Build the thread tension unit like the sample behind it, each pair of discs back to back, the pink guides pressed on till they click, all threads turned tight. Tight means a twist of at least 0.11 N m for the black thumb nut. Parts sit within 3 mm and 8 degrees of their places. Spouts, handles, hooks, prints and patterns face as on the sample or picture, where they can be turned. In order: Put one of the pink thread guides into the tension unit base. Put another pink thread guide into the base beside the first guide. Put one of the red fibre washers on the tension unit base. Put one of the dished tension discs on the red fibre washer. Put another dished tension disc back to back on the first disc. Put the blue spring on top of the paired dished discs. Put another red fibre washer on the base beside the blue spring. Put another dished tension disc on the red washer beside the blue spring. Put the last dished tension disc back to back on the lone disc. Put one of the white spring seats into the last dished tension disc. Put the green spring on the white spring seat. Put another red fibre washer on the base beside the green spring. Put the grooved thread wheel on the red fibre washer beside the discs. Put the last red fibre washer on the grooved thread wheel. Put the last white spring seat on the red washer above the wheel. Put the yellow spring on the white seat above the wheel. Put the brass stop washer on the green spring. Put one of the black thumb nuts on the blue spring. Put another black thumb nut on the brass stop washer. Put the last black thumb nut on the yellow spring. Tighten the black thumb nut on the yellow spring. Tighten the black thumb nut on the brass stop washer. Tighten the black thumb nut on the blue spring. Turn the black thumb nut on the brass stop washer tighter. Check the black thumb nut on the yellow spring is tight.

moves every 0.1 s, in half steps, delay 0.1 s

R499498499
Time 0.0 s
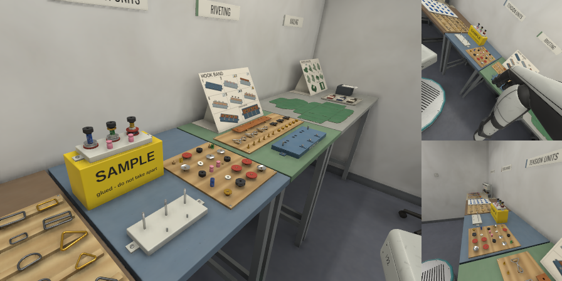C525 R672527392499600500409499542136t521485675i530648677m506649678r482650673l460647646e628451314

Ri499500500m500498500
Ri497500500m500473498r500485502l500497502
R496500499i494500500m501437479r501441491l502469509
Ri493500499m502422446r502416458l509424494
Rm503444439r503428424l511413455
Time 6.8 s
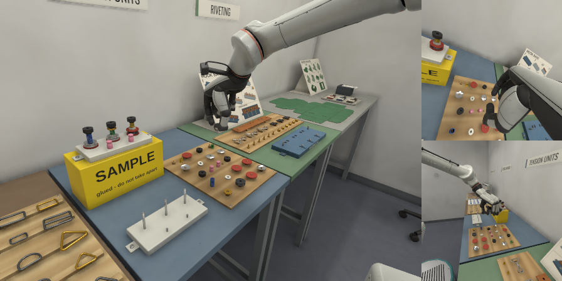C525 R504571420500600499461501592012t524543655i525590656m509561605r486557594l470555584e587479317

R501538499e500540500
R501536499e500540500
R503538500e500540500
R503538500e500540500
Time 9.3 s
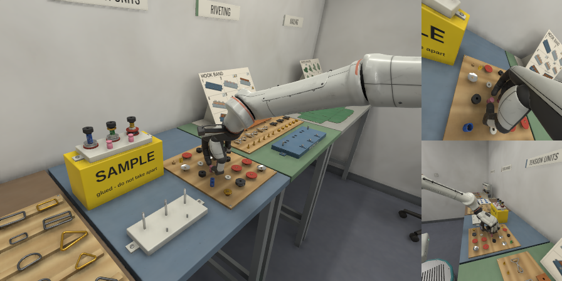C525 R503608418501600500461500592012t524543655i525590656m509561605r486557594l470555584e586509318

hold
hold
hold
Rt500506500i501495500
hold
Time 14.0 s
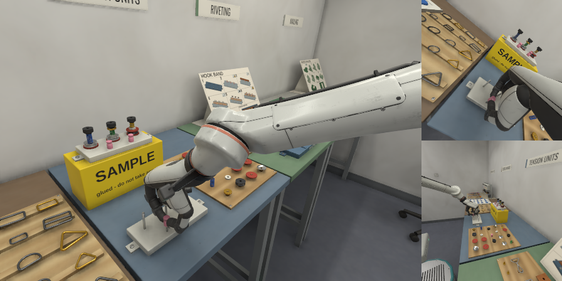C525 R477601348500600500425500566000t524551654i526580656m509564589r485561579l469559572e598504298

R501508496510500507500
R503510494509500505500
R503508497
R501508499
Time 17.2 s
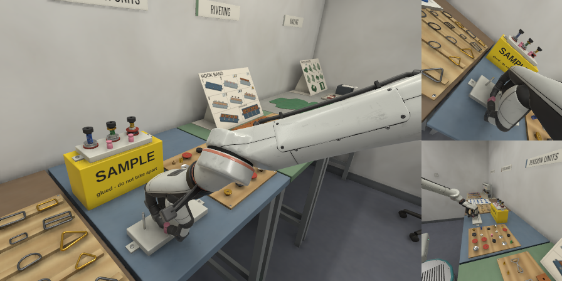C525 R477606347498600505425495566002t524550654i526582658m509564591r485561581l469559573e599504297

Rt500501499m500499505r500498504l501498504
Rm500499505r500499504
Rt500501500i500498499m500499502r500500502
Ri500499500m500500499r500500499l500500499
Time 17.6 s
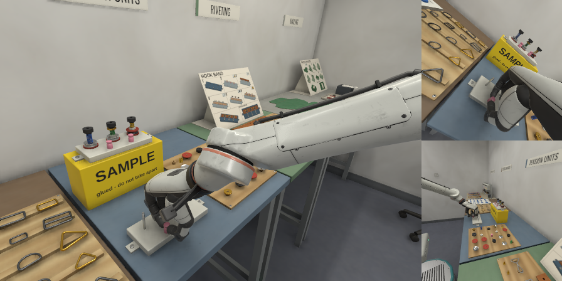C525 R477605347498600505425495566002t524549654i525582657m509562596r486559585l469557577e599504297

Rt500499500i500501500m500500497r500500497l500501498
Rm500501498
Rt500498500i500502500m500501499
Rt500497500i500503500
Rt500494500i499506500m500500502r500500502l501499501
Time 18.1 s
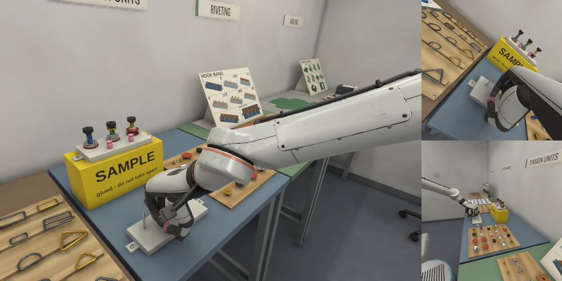C525 R477605347498600505425495566004t524548654i525584657m509563593r486559583l469558575e599504297

Rt500496500i499506499m500499506r500499506l500499502
Rm500499508r500499506
Rm500499508r500499506l500500502
R501496501m500499506r500499504l501500502
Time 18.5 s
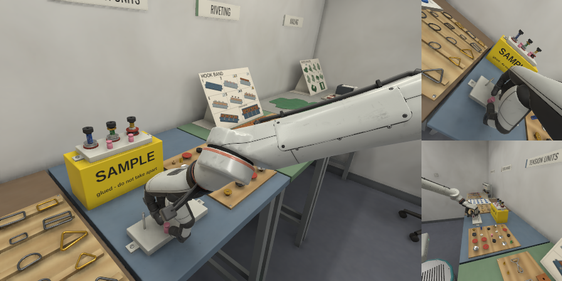C525 R477605347498600505425495566012t524543654i525591656m509562600r486558588l468557577e599504297

R501480501i500499500m499500505r500500503l501500502
R503460503i500499500m499501505r500500503l501500502
R504446501m500501503l500500502
R505446507500502500500m500501500r500500502l500500502
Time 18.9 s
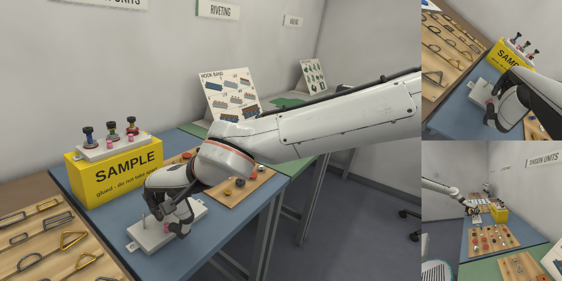C525 R477600348498600505425495566011t524543654i525591657m508561606r486557592l469557580e601504297

R516460533500508500500l500500502
R527476562497516500500l501500502
R536488583497522500500l501500502
R540498593499526499500
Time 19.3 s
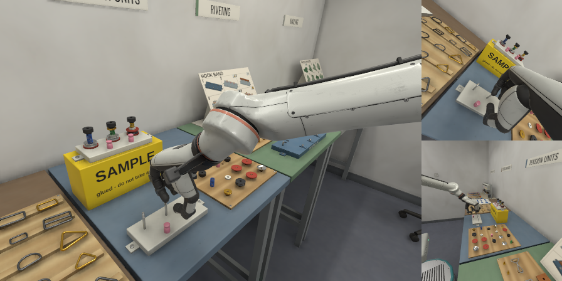C525 R481592357498600504431495572012t524543654i525590657m509562606r486557594l469557582e602504297

R542500597499530499500l500499501
R542502597499532499500l500499501
R542502597500534500500
R542502597500534500500l501499501
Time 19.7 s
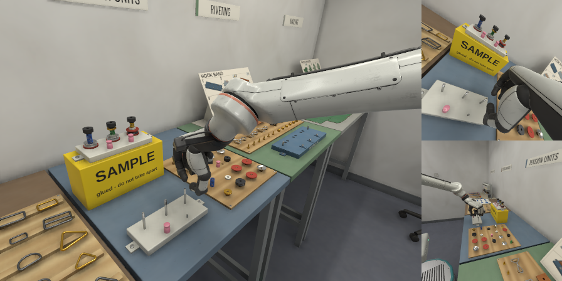C525 R490592378499600502449498586012t524543654i525590657m509562606r486557594l469556584e598504300

R542502597501534499500
R542502594500534497500
R542502597500536497500
R540502596501534499500
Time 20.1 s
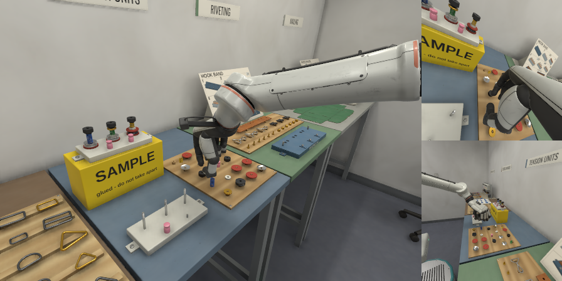C525 R499593399500600500473500596012t524543654i525590657m509562605r486557594l470555585e592506307

R542504594501530499500
R540506593501528499500
R535516580501524499500
R527526562501518499500
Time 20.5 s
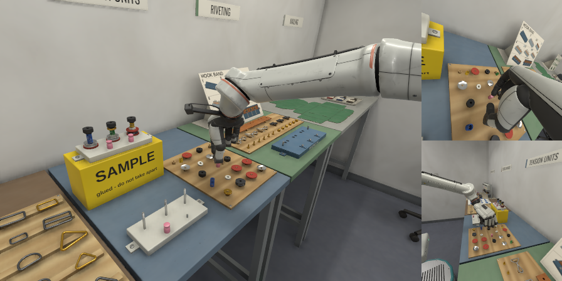C525 R507594419500600499495501600012t524543654i525590657m509562605r486557594l470555585e586509317

R516528536501512499500
R508526515503506500500
R501514501503502500500
R501504499
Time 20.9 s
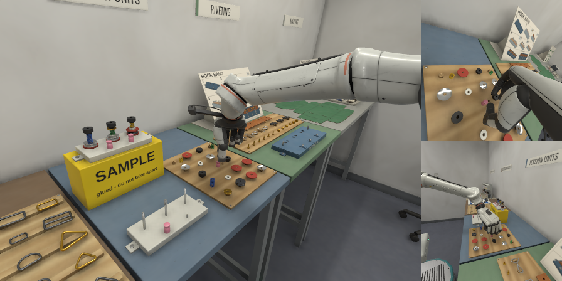C525 R510600426500600499502501600012t524543654i525590657m509562605r486557594l470555585e583511320

hold
hold
hold
hold
hold
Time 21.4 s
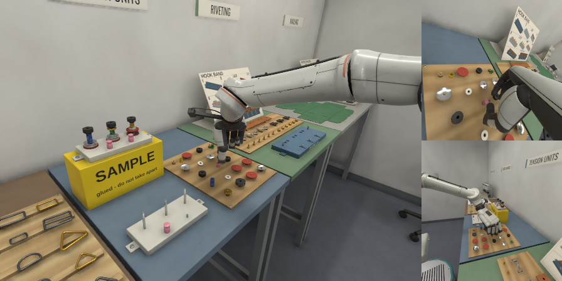C525 R510600426501600499503501600012t524543654i525590657m509562605r486557594l470555585e583511320

R500496497
hold
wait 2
R499512499
R496524499
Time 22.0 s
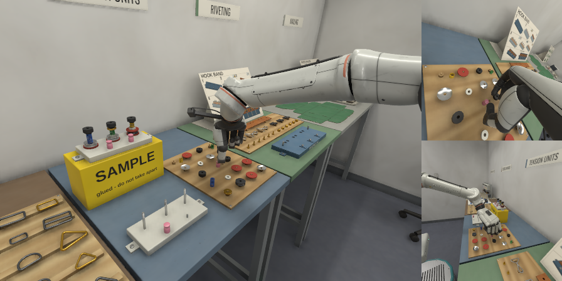C525 R510600426500600499503501600012t524543654i525590657m509562605r486557594l470555585e583511320

R496530499
R500526500
R501522499
R503516497
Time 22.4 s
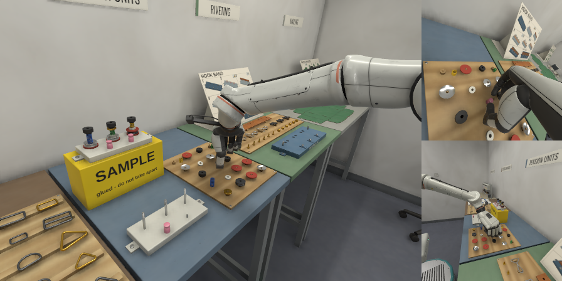C525 R509607426501600499502501600012t524543654i525590657m509562605r486557594l470555585e581512322

hold
hold
hold
Rt501505500i501495500
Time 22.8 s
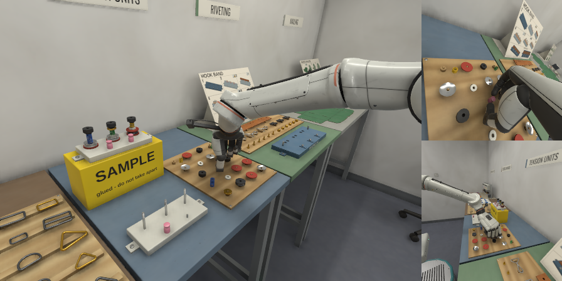C525 R509609426501600499503501600012t524543654i525590657m509562605r486557594l470555585e581512322

hold
Ri500495500
Rt500502500i500495500
Ri500495500
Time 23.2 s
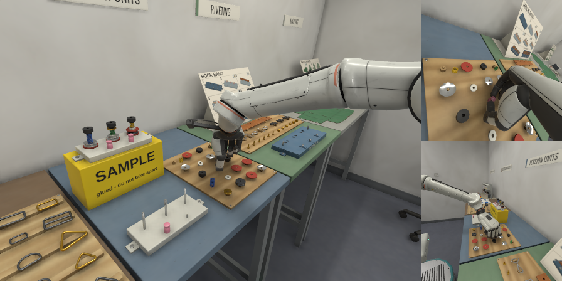C525 R509608426501600499503501600004t525548655i525585657m509562605r486557594l470555585e581512322

Rt500502500i501495500
Rt499499500i500498500
Rt500505498i501494497m500500498r500500498l500501499
Rt501512494i502488493m500499495r500500496l501500496
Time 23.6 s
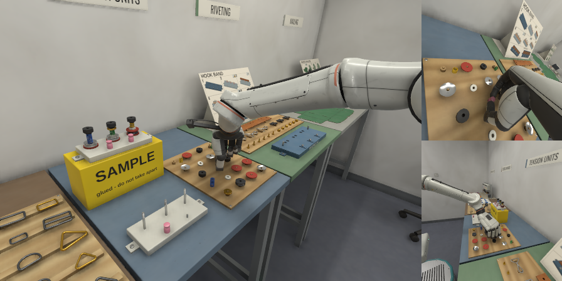C525 R509608426501600499503501600002t524549655i526582657m509562605r486557594l470555584e581512322

Rt502517491i503484490r500500496l501501496
R501494499t503516492m500500495r500500496l501501496
R501486499t503516493i503485492m500500495r500500496l501501496
R501474499r500500496
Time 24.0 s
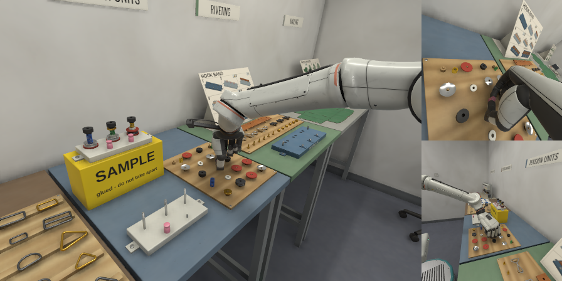C525 R509607426501600499502501600000t524551653i526580655m509561598r486557588l470557579e582512322

R501460499m500500496r500501496l500501497
R501452496m500500496r500501496l500501497
R500448492500498500500
R491454471500490500500t504516493m500501496r499501496l500501497
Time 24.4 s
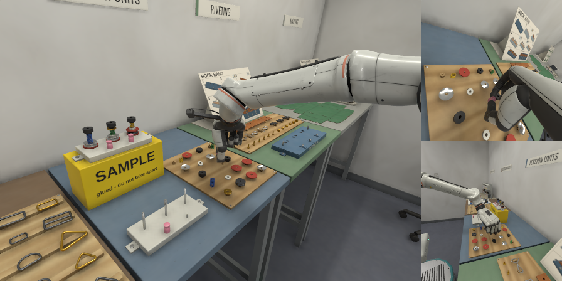C525 R509598425500600499502501600000t524551653i526580656m509561593r486558584l470558575e583510319

R483466439500482500500
R474480415500474500500
R470490405500468500500m500502498r500502498l500501499
R471494404499466499500
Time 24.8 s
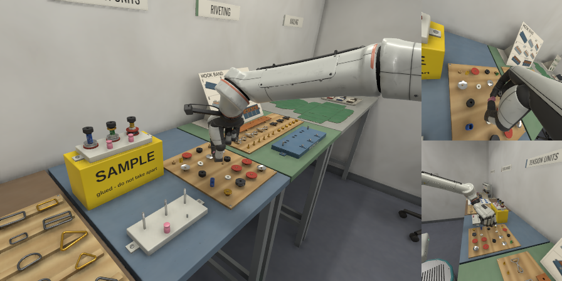C525 R505593412501600500487500599000t524551653i526580656m509562591r486558581l469559573e588508313

R471494407497466500500
R474494412499466501500
R473496414499464501500
R471496412496464502500
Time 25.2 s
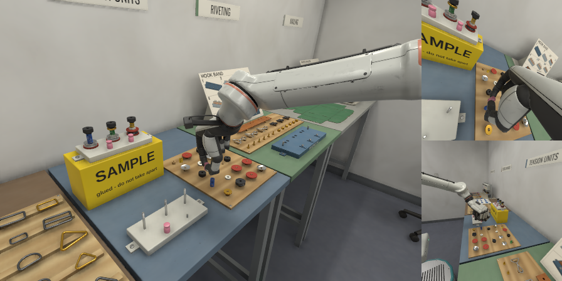C525 R497592389501600501458499591000t524551653i526580656m509564589r486560580l469560573e597504302

R473494414496466502500
R473496411497466500500r499501499
R471502407497466500500
R473518414497468500500
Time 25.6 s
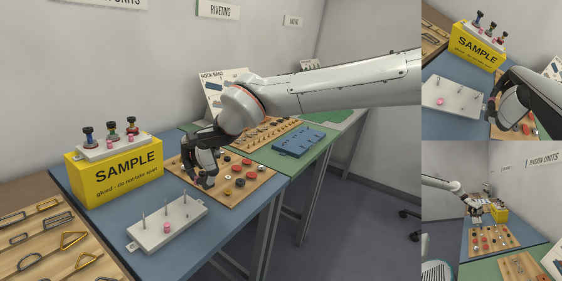C525 R491592369501600501436500577000t524551653i526580656m509564589r485560580l469560573e603504297

R480538436497474503500
R487546461496482502500
R495538482497490500500
R500524494
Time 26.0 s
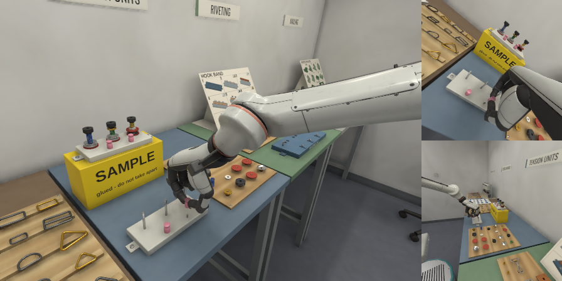C525 R488600360501600500426501567000t524551653i526580656m509564589r485561580l469560573e603504297

R500510500499498501500
R501502501
R503498500499500501500
R503498500
